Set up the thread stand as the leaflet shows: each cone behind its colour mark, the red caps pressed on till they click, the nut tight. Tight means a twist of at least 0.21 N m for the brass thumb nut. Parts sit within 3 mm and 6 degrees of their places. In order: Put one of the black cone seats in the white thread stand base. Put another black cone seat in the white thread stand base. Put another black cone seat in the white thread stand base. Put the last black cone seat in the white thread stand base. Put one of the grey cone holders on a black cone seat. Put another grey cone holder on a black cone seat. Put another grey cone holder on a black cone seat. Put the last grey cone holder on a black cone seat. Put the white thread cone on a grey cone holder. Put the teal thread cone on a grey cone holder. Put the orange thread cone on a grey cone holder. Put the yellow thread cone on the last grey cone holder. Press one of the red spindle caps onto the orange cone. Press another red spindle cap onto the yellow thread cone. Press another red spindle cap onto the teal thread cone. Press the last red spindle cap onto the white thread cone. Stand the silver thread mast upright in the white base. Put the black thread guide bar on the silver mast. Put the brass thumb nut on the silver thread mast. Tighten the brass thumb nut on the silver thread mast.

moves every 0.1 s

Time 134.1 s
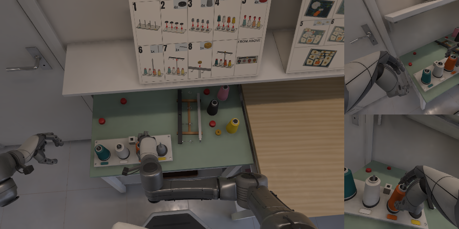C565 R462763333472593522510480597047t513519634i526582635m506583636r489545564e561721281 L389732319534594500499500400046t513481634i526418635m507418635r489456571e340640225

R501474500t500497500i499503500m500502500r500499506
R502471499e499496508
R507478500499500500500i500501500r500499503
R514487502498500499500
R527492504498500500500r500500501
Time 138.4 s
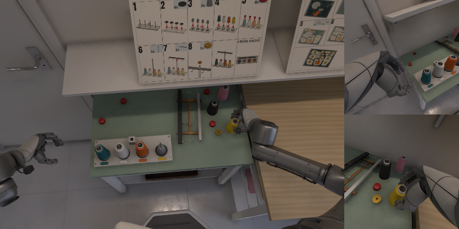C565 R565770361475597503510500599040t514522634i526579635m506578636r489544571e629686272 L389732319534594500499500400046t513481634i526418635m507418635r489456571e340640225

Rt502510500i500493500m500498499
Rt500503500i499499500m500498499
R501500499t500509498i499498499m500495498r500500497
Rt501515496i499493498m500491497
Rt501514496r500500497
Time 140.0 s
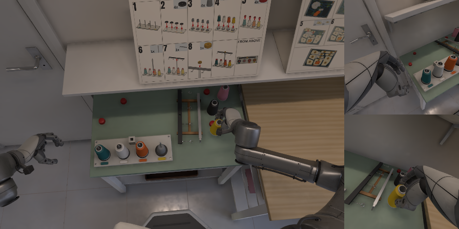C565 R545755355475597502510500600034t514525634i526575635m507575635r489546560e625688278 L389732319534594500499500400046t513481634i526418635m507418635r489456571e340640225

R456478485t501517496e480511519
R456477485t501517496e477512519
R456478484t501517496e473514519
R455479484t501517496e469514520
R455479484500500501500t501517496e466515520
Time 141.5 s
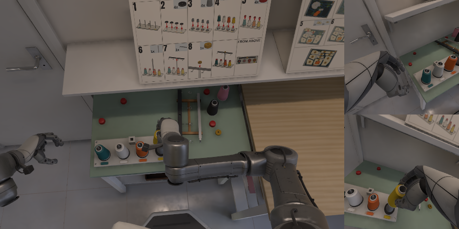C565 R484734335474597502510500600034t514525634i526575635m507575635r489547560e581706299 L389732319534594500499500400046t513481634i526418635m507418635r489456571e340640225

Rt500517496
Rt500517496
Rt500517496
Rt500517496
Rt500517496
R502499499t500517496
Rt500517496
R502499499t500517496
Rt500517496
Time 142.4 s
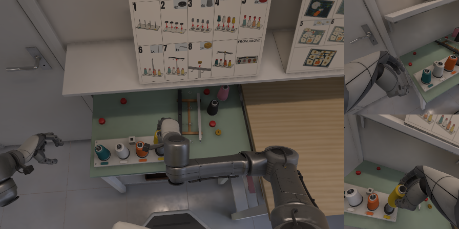C565 R484734335474597502510500600034t514525634i526575635m507575635r489547560e581706299 L389732319534594500499500400046t513481634i526418635m507418635r489456571e340640225

Rt500517496i499493499
Rt500517496
R500504499500500498500t500517496
R499512500501500496500t500517496
R499523500501500497500t500517496
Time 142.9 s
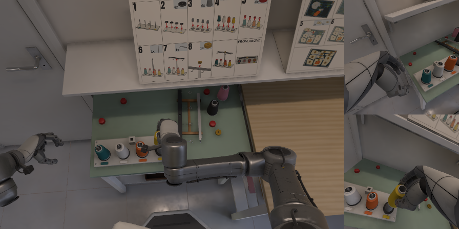C565 R484737335477597503510499600034t514525634i526575635m507575635r489547560e580706299 L389732319534594500499500400046t513481634i526418635m507418635r489456571e340640225

R500532499500500498500t500517496e500506493
R501537499t500517496e502506491
R502539499t500517496e502508489
R502535499t500517496e501508490
R501526499t500517496e500506492
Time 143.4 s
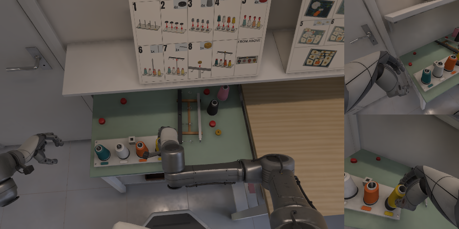C565 R484758335479598503510499600034t514525634i526575635m507575635r489547560e580710294 L389732319534594500499500400046t513481634i526418635m507418635r489456571e340640225

R501519499t500517496e499504494
R501515499t500517496e499503496
R501510499t500509498i500496499m500495498
R501504499t500499500i500499500m500499500
R501501499i500501500m500501500
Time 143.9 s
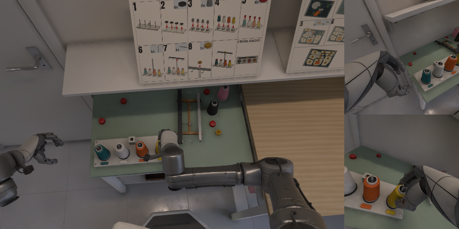C565 R484764335479598503510499600036t514523634i526576635m507576636r489547560e579712291 L389732319534594500499500400046t513481634i526418635m507418635r489456571e340640225

R501500499
Rt500500499i500502500m500501500
Rt500499500m500501500
Rt499496500i500505500m500506500
Rt499495501r500498505
Rt500497500r500497507
R501494499t500499500r500497507
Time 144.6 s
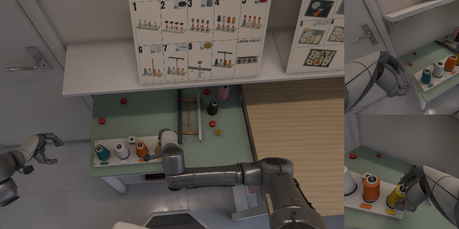C565 R484764335479598503510499600048t513518634i526582636m507583636r489544566e579712291 L389732319534594500499500400046t513481634i526418635m507418635r489456571e340640225

R501485499t500501500r500499506
R501477499t501505500i499496500m500496500r500500504
R501472500t501506500i499495500m500495500e500493510
R506474501500502500500t500503500i500498500m500498500e502493509
R515483504500506499500t500508499i500496499m500496499r500500499e505496503
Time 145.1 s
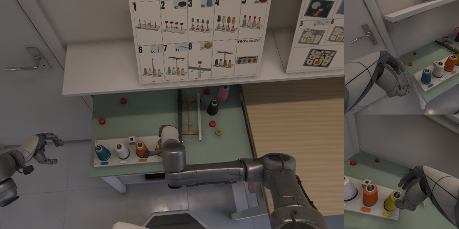C565 R485752335479598503512499599039t514523634i526578636m507579636r489544571e581709294 L389733319534594500499500400046t513481634i526418635m507418635r489456571e340640225

R527493509499510498500t500501500i500499500m500499500r500500501e510498498
R538501512499514497500t500504499i500497499m500496499r500500499e514499495
R544506515499516496500t500498500i500501500m500501500r500500501e516499493
R546510517499517496500m500501500e515499492
R546513518499517496500e512499493
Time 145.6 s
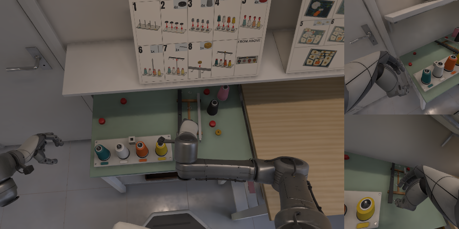C565 R507755344485599506539500592036t514525634i525577635m507577635r489543571e588709291 L389732319534594500499500400046t513481634i526418635m507418635r489456571e340640225

R545515519498517495500e510500495
R543515522498517495500e506499497
R542517524498517495500e503499499
R540518526498517496500e500499502
R539519528498517496500e496499505
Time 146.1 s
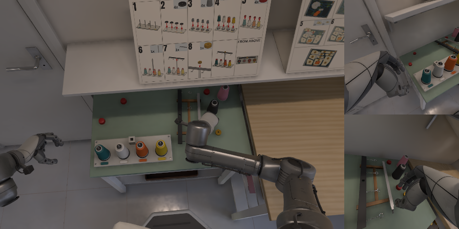C565 R530764357495600504566500575036t514525634i525577635m507578635r489543571e592708289 L389732319534594500499500400046t513481634i526418635m507418635r489456571e340640224

R535520528498517496500e491499507
R531523526497516497500e487500509
R523523521498513498500e485501508
R513519512499509498500
R506512504500505499500
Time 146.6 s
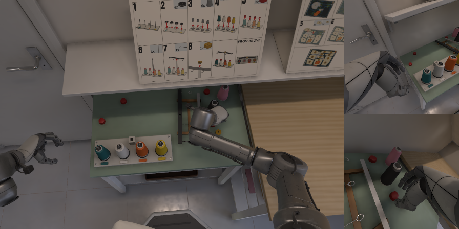C565 R543775367499600500582500558036t514525634i525577635m507578635r489543571e586708293 L389732319534594500499500400046t513481634i526418635m507418635r489456571e340640224

R501505500
hold
hold
R501500500500500500500
hold
R501499499
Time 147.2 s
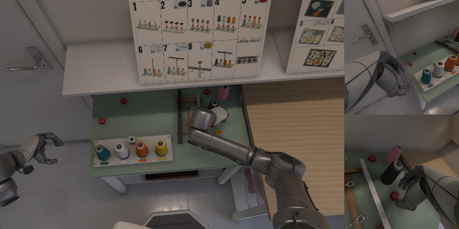C565 R543777368500600500582500557036t514525634i525577635m507578635r489543571e585709293 L389732319534594500499500400046t513481634i526418635m507418635r489456571e340640224

R500503499
R499510500
R499514500t500502500i500498500m500497500
R500514500t501505500i500494500m500493500
R500510499t501509500i500491500m500490500
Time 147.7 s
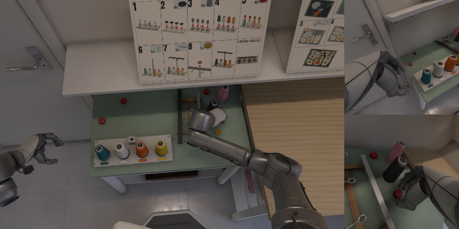C565 R542782368500600500582500557032t515527634i525575635m507575635r489543571e583710292 L389732319534594500499500400046t513481634i526418635m507418635r489456571e340640224

R501504499t502510500i500490500m500489500
Rt501509501m500495500
Rt500503499i500499500m500498499
Rt501515495i499495498m499493496r500500497
Rt502525490i498490496m499488494
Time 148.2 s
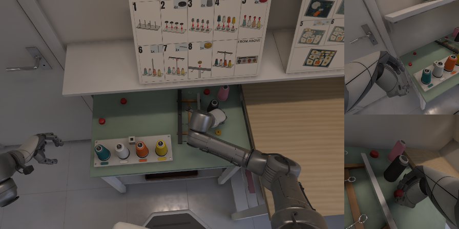C565 R542783368500600500582500557022t515531634i526569636m507569636r489543571e582710292 L389732319534594500499500400046t513481634i526418635m507418635r489456571e340640224

Rt503527490i498488496m499487494r500500497
Rt503527490i498486496m500485494r500500497
Rt502526490r500500497
R500495498t502526490r500500497
R497487496500499500500t502526490m499484493r500501497
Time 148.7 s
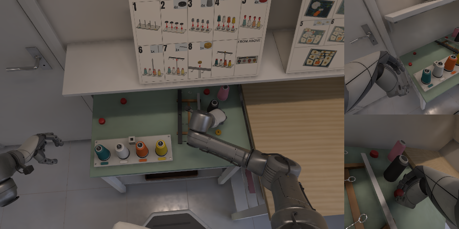C565 R542783368500600500582500557019t516533634i526568636m507569636r489544566e582710292 L389732319534594500499500400046t513481634i526418635m507418635r489456571e340640224

R488479492500495500500t502526490i497486495r500501497e506496503
R477473485500491501500t502526491r500501497e507496502
R469471480500488501500t502526491r500501497e503497501
R464472478500485501500t502526490e499498502
R461473478500484501500t502526490r500501499e495498504
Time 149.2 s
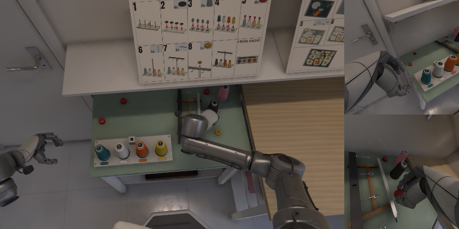C565 R529769360499600501571500571019t516533634i526568635m506569636r489545561e585709292 L389732319534594500499500400046t513481634i526418635m507418635r489456571e340640224

R460474479499484501500t502527490i498487495r500501499e491499507
R458475481499484500500t502526490e487498510
R457475482500483499500t502526490e483496513
R456476483500483499500t502526490e481495514
R455477484500483499500t502526490e478495515
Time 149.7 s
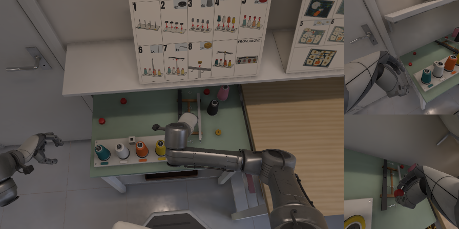C565 R506756350500600501546500589019t516533634i526568635m506569636r489546560e578708298 L389732319534594500499500400046t513481634i526418635m507418635r489456571e340640225

R454480484500482500500t502526490e475495514
R454482483500482500500t502526490e474494513
R453485482500483500500t502526490e472494512
R453489481499483500500t502526490e470495510
R454493480499483500500t502526491e471496508
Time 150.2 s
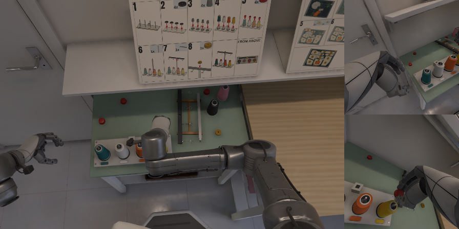C565 R482748342501600501518499598019t516533634i526568635m506569636r489546560e563705304 L389732319534594500499500400046t513481634i526418635m507418635r489456571e340640224

R456496480500484501500t502526491e472496506
R464499482500487501500t502526491e477497504
R475503487499490501500t502526490
R486504492499494502500t502527490
Rt502527490
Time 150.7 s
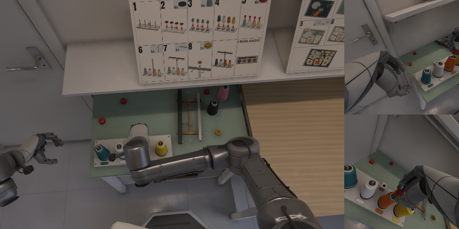C565 R462748333501600500493500600019t516533634i526568635m506569636r489546560e553704306 L389732319534594500499500400046t513481634i526418635m507418635r489456571e340640225

R500500499t502527490
Rt502526490
Rt502526490
Rt501526490
Rt501526491
R501502499501500499500t501526491
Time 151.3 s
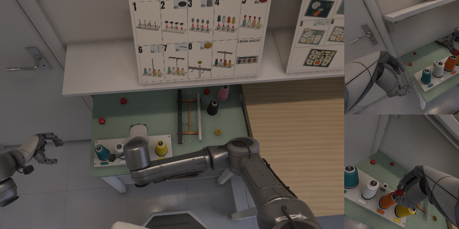C565 R461748333500600500493500600019t516533634i526568635m506569636r489546560e553704306 L389732319534594500499500400046t513481634i526418635m507418635r489456571e340640224

R501506499501500498500t501526491
R501508499501500498500t501527490
R500508499t501527490
R501506499t501527490
Rt501527490
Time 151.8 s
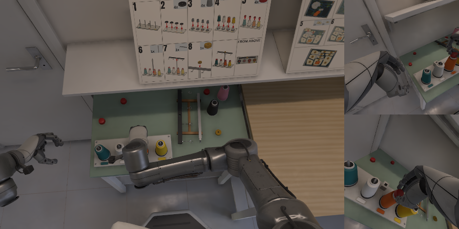C565 R461752333502600501493499600019t516532634i526567635m506569636r489546560e552705305 L389732319534594500499500400046t513481634i526418635m507418635r489456571e340640224

R501500499t501527490
Rt501527490
Rt501527490
R501501499t501527490
R501504499t501527490
R501506499t501527490
